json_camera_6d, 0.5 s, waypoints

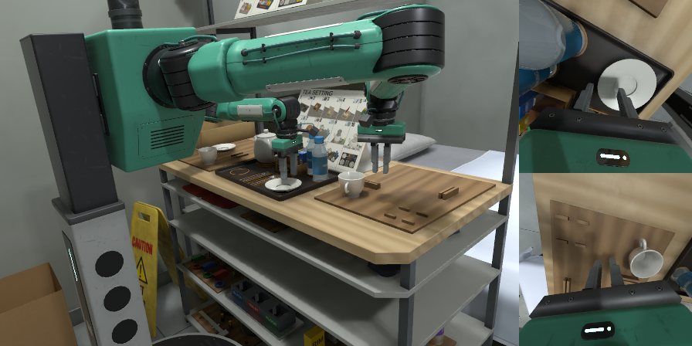R 319 -13 993, 8 95 30, -86 -9 50, 16. L 96 2 1224, 7 95 30, -62 28 -73, 46. Base. Camera 427, -8 -95 -30
{"right": {"position": [0.319, -0.013, 0.993], "rotation": [-0.498, 0.303, -0.812, -0.863, -0.086, 0.498], "gripper": 0.016}, "left": {"position": [0.096, 0.002, 1.224], "rotation": [0.780, 0.138, -0.611, -0.622, 0.279, -0.731], "gripper": 0.046}, "base": [0.000, 0.000, 0.000]}

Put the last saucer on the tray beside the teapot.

{"right": {"position": [0.319, -0.013, 0.993], "rotation": [-0.498, 0.303, -0.812, -0.863, -0.085, 0.498], "gripper": 0.016}, "left": {"position": [-0.039, -0.060, 1.350], "rotation": [0.911, 0.059, -0.408, -0.406, 0.309, -0.860], "gripper": 0.052}, "base": [0.000, 0.000, 0.000]}
